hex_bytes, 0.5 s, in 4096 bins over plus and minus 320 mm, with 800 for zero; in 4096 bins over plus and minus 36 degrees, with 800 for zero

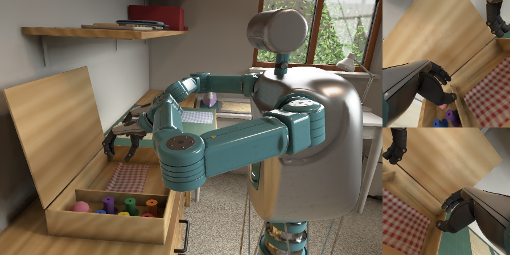R -196 380 1010, -26 97 2, -96 -26 6, 33, tips 15 23 124, 24 71 125, 7 71 125. L -208 380 819, -26 97 2, 96 26 -6, 33, tips 15 -23 124, 24 -71 125, 7 -71 125. Base. Camera 532, 1 32 95, 100 -4 0

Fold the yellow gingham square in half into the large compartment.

8018037FF800800800A878008008008008008008008008007FD8007FF800800800A838008008008008008008008008008006A5804
